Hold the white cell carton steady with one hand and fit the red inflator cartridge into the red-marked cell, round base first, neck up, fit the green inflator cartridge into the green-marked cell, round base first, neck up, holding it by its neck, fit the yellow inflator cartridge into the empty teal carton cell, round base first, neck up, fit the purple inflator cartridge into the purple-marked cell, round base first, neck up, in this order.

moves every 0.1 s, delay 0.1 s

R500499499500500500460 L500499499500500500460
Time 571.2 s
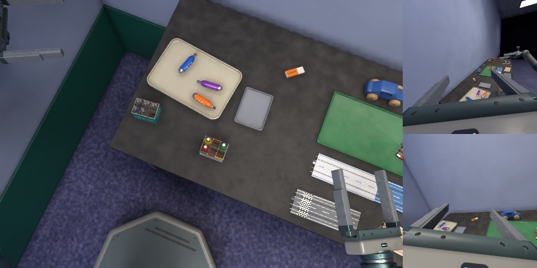C578 R591694273492507599590543504128e577749150 L422673350599507512512495401128e332715275

R496501500500498499460 L506502498500499501460
R490505502499495497460 L516506496499498503460
R481510505499491494472 L531513494498497506460
R472516508498486492500 L545520492498495508460
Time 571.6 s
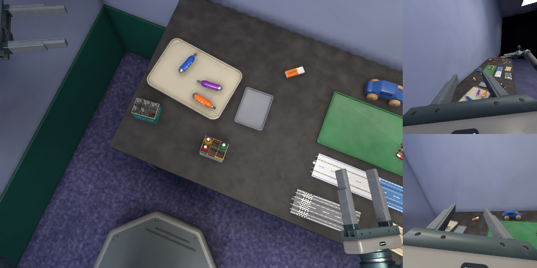C578 R587696274485509599591539510067e577749150 L428676349598511514515494401035e332715275

R465520510497483490500 L556525491497494510469
R461522511496481489500 L561528489497493511500
R460522511496480489500 L562528487496492512500
R460523510496480489500 L561528484496492512500e519496520
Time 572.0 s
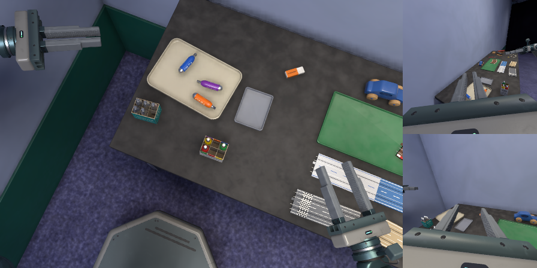C578 R574703278466516593591529529067e581746151 L449685346595525521524492403017e334713279

R459523510496479488500 L560528479496492512500e525500522
R460523510497479488500 L559528475497492512500e533504524
R460524510497479488500 L556527469497492513500e539506525
R461524509496480488500 L553526464496492513500
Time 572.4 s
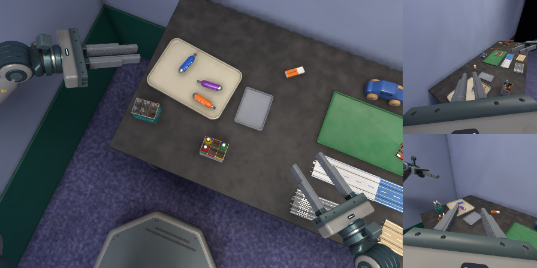C578 R562711282450524583586519547067e585744157 L466694340589537527532491406017e344714287

R460523509496480488500 L549524459496492513500
R461523508496480488500 L546523455496492512500
R461523508496480488500 L542521450496492512500
R462524508496480488500 L538520446496492512500
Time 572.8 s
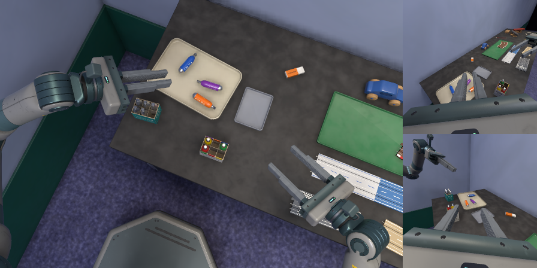C578 R549719285436535569575510565067e588741167 L483703326579551533542492410017e361718295

R462524508496480488500e502496541 L534519444496492512500
R463526508496480488500 L532519442497492512500
R466528507496480488500 L531521443496492512500
R468530506496480488500 L530525444496492513500e578496512
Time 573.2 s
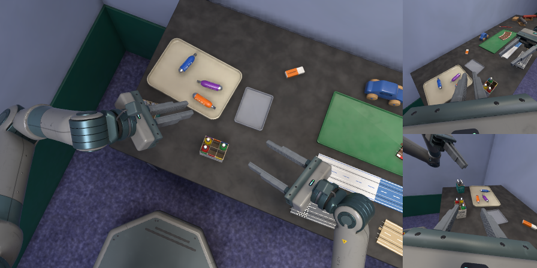C578 R536729288427548548557503582067e588739180 L496711305567564537553495415017e386720301

R472531505497481489500 L527535454496492513500e562484513
R475532503497482489500 L522546467496492514500e542476514
R479529502497484490500 L514549482496493512500e523476512
R484523502498487492500 L507542492497495509500e509480510
